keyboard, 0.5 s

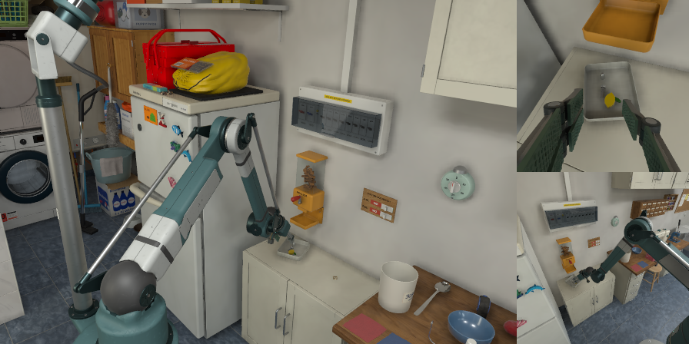R 170 1090 1818, 29 74 60, 87 6 -50, 65. Camera 1845, 1 37 93, 100 -3 0

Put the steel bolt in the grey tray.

> a15 r21 s38 i1 l1 z5
